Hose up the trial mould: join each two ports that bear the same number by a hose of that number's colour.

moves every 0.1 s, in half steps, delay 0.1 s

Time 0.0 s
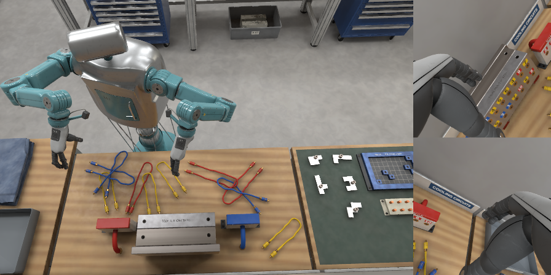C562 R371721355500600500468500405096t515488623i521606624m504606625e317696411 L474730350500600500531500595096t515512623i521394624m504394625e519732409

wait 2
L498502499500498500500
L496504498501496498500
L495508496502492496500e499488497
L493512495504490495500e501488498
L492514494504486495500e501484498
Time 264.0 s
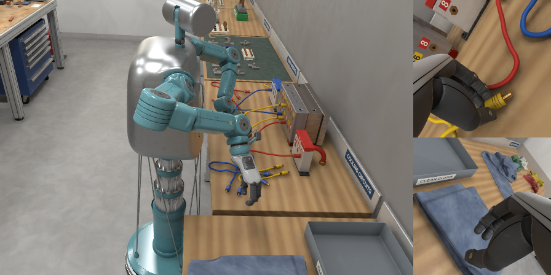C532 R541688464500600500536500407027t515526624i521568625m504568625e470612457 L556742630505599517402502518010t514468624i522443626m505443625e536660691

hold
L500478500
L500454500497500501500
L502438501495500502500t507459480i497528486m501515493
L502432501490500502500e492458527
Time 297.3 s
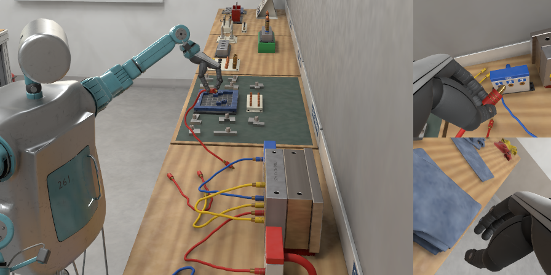C523 R409685438500600500501500400027t515526624i521568625m504568625e341609456 L504649725504593463406492468009t517464622i516438624m504442623e427639708

L497376470485498502500
L495382456487498500500
L490394436487496500500t502467483i504526489
L484412416489496501500
L478438397491498501500
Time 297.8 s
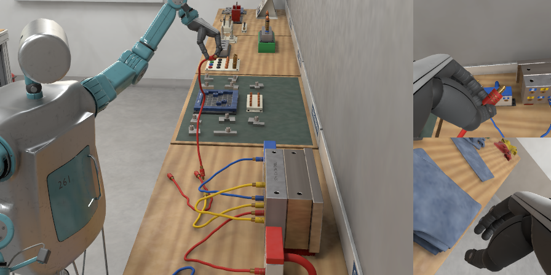C523 R409685438500600500501500400027t515526624i521568625m504568625e341609456 L503618712505587452407487466009t517464622i516438625m504442624e439628705

L475464383495498503500
L474484375495498503500
L473496372
L473500372497500503500
L473502372
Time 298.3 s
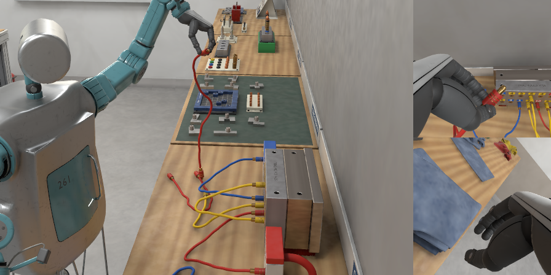C523 R409685438500600500501500400027t515526624i521568625m504568625e341609456 L496611681506586449408485465009t516464622i517438625m504441624e437630706

L473502370
L473500370496500501500
L471500370495500503500
L471502370
L473502370497500503500
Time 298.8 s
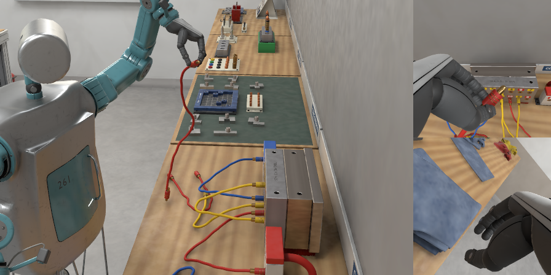C523 R409685438500600500501500400027t515526624i521568625m504568625e341609456 L488611647505585447408483464009t516464622i517438625m504441624e445624702

L473500370
L473500370e572438443
L473500370497500501500e569432433
L473500372e558426428
L473500372497498503500e543416421
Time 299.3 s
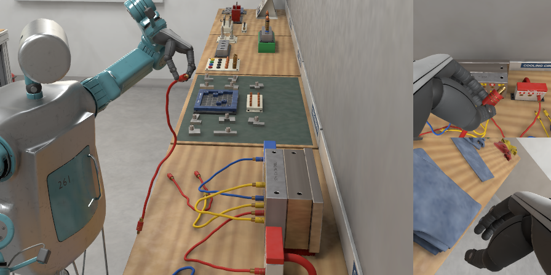C523 R409685438500600500501500400027t515526624i521568625m504568625e341609456 L481611613504584446408482464009t516464622i517438625m504441624e463607686

L473498372e534412412
L471502376e522416408
L475514383496500501500e518434409
L482532409e519462426
L493560448497500501500e521496458
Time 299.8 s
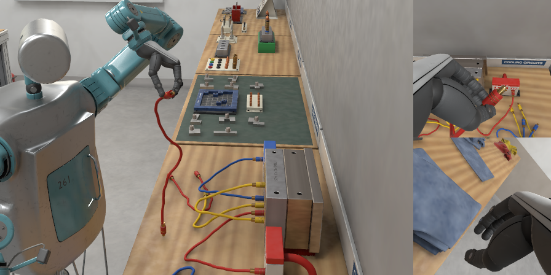C523 R409685438500600500501500400027t515526624i521568625m504568625e341609456 L474614581504583445409480464009t516464622i517438625m504441624e470588663

L503582482
L508592502499498502500
L517590507502496501500
L529588503504492501500
L542588507508484502500
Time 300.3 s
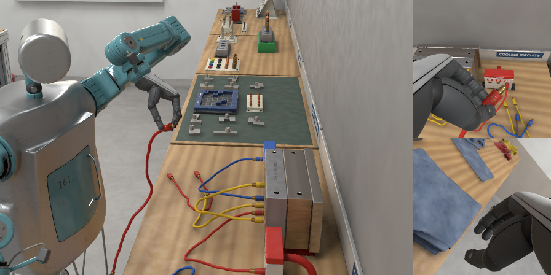C523 R409685438500600500501500400027t515526624i521568625m504568625e341609456 L476635577505584445410480462009t516464622i517438625m504441624e476596661

L549588524511474505500
L550588543515468507500e516532497
L546586554516462509500
L548584555518460510500
L554584550517460512500
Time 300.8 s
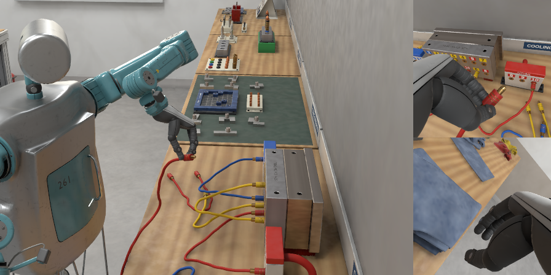C523 R409685438500600500501500400027t515526624i521568625m504568625e341609456 L488659587512590457425480437009t516464622i517438625m504441624e481606660

L561584546517460514500
L564584545514460515500
L564584545512460514500e513538493
L562584544512460514500
L558584541510462516500
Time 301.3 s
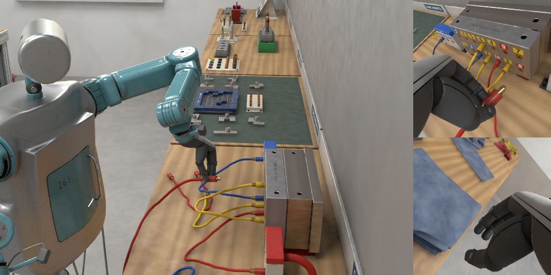C523 R409685438500600500501500400027t515526624i521568625m504568625e341609456 L505682600513596475456483412009t516464622i517438625m504441624e485617659

L554584536508466515500
L546578529505470510500
L536570519502478507500
L527564513501484504500
L521564507501488503500
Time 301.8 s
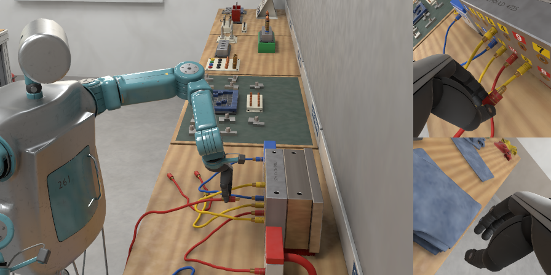C523 R409685438500600500501500400027t515526624i521568625m504568625e341609456 L517703607508598482482484403009t516464622i517438625m504441624e488629655

L518566503502490501500
L516568501500492500500
L515564500500492500500
L511558499500494500500
L508544500500496500500
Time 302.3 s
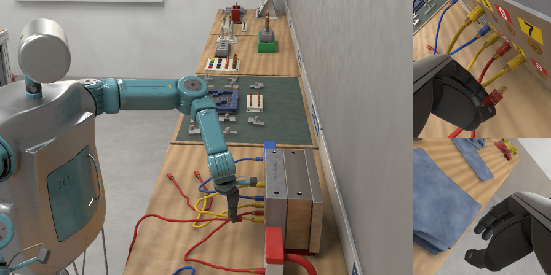C523 R409685438500600500501500400027t515526624i521568625m504568625e341609456 L521720608508598484491485402009t516464622i517438625m504441624e489639649

L504522499
hold
hold
hold
hold
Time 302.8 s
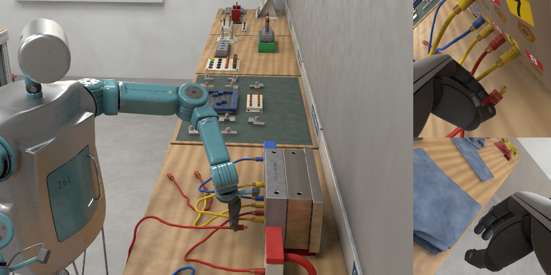C523 R409685438500600500501500400027t515526624i521568625m504568625e341609456 L522724608508598484492485401009t516464622i517438625m504441624e489641648

hold
hold
hold
hold
hold
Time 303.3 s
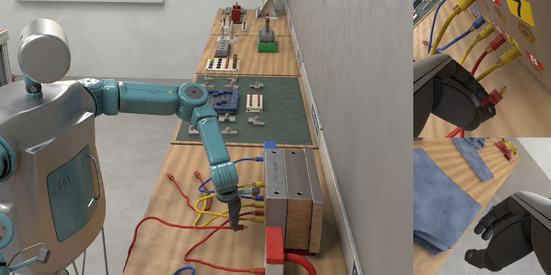C523 R409685438500600500501500400027t515526624i521568625m504568625e341609456 L522724608508598484492485401009t516464622i517438625m504441624e489641648

hold
hold
hold
hold
hold
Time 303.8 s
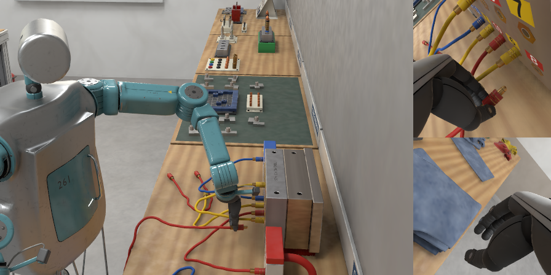C523 R409685438500600500501500400027t515526624i521568625m504568625e341609456 L522724608508598484492485401009t516464622i517438625m504441624e489641648

L520498498498508499500
L539498495499516497500
L548498494499518497500
L545500495501516498500e503494484
L535500496501512498500
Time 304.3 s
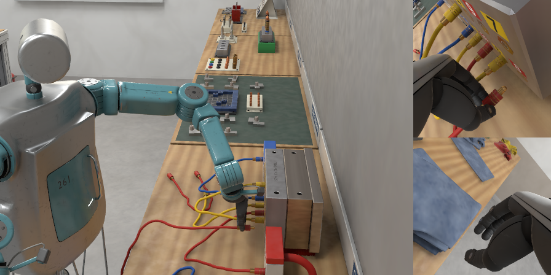C523 R409685438500600500501500400027t515526624i521568625m504568625e341609456 L529724607507598483482484403009t516464622i517438625m504441624e489640646

L526498498
L520500498498500499500
L520498496498498499500t504468484m500510495
L520498496501496498500
L520496496499496497500
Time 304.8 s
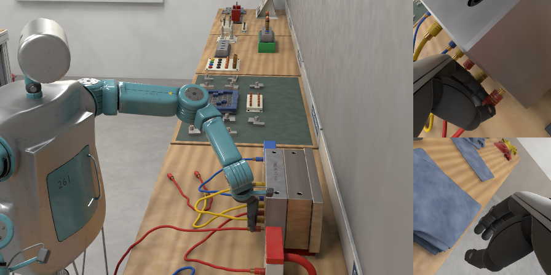C523 R409685438500600500501500400027t515526624i521568625m504568625e341609456 L535724606507598482479484403009t515463622i516438625m504442624e490641643

L518496497499496497500
hold
hold
hold
hold
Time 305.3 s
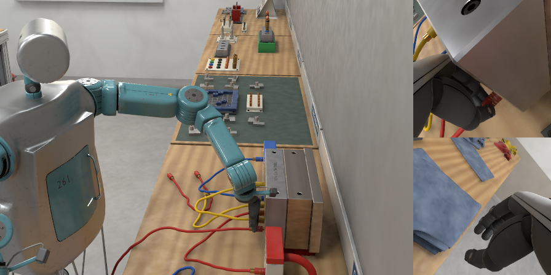C523 R409685438500600500501500400027t515526624i521568625m504568625e341609456 L536724606508598482481484403009t515463623i516438625m503442624e490641642

Lt504475489i504522492m501508497
Lt501491497i502507498m501503499
Lt500501500i499500500m500499500
Lt500501500i498499500m500499500
L509498497t501501500i499498500m500498500
